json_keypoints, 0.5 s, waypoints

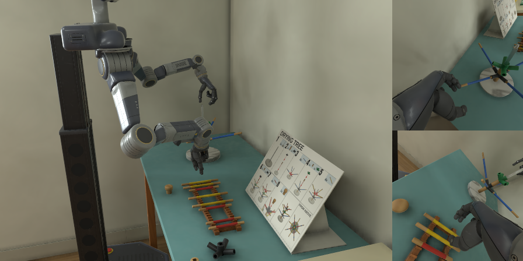R 387 -135 81, 13 -8 -99, -9 99 -10, 41, tips 15 19 124, 23 75 126, 7 75 126, -10 40 66, -21 40 59. L 522 395 245, -31 -19 -93, -86 48 19, 43, tips 15 -18 125, 24 -76 125, 6 -76 125, -10 -40 66, -21 -39 60. Base. Camera 158 -1484 718, 15 94 -32, 99 -17 -3
{"right": {"points": [371.8, -124.7, 199.4, 389.9, -164.9, 83.8, 384.6, -104.7, 77.9], "thumb": [15.2, 19.2, 124.5], "index": [23.3, 74.7, 125.8], "middle": [6.8, 74.9, 125.6], "ring": [-10.0, 40.1, 65.9], "little": [-21.2, 39.6, 59.1]}, "left": {"points": [559.2, 418.1, 356.7, 494.8, 410.2, 250.9, 548.9, 380.2, 239.0], "thumb": [15.3, -17.7, 124.6], "index": [23.8, -75.6, 125.1], "middle": [6.3, -75.8, 125.2], "ring": [-10.1, -40.1, 66.0], "little": [-21.0, -38.6, 59.7]}, "base": [0.0, 0.0, 0.000]}

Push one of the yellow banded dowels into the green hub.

{"right": {"points": [372.1, -125.7, 188.6, 390.5, -166.4, 73.2, 384.9, -106.0, 67.1], "thumb": [15.2, 19.3, 124.5], "index": [23.3, 74.8, 125.8], "middle": [6.8, 75.1, 125.7], "ring": [-10.1, 40.0, 65.7], "little": [-20.9, 39.6, 59.2]}, "left": {"points": [559.4, 418.6, 356.5, 495.0, 410.5, 250.8, 549.0, 380.6, 238.9], "thumb": [15.3, -17.8, 124.6], "index": [23.7, -75.7, 125.1], "middle": [6.3, -75.9, 125.1], "ring": [-10.1, -40.1, 66.2], "little": [-21.4, -38.7, 59.0]}, "base": [0.1, 0.0, 0.000]}
